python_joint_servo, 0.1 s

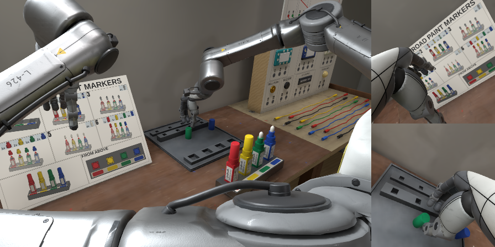R joints 97 50 -112 74 -102 43 -112, 769 -226 76, 0 0 -100, 98 -18 0, 32, tips 15 26 134, 26 74 136, 7 75 136, -11 44 71. L joints 64 61 -39 123 61 -98 66, 635 228 274, 0 0 -100, -100 0 0, 104, tips 9 10 133, 25 -112 135, 7 -113 135, -11 -113 131. Torso joints 691. Base. Camera 41 371 530, 70 -56 -44, -61 -79 3
right.servo_j([1.700, 0.879, -1.949, 1.298, -1.788, 0.747, -1.961])
right.gripper.move(0.032)
right.move_thumb(0.015, 0.026, 0.134)
right.move_index(0.026, 0.074, 0.136)
right.move_middle(0.007, 0.075, 0.136)
right.move_ring(-0.011, 0.044, 0.071)
left.servo_j([1.121, 1.060, -0.673, 2.155, 1.068, -1.706, 1.144])
left.gripper.move(0.104)
left.move_thumb(0.009, 0.010, 0.133)
left.move_index(0.025, -0.112, 0.135)
left.move_middle(0.007, -0.113, 0.135)
left.move_ring(-0.011, -0.113, 0.131)
torso.move(0.691)
base.move(0.000, 0.000, 0.000)

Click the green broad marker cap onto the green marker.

right.servo_j([1.670, 0.858, -1.954, 1.285, -1.821, 0.726, -1.929])
right.gripper.move(0.025)
right.move_thumb(0.015, 0.028, 0.134)
right.move_index(0.026, 0.072, 0.136)
right.move_middle(0.007, 0.073, 0.136)
right.move_ring(-0.011, 0.043, 0.071)
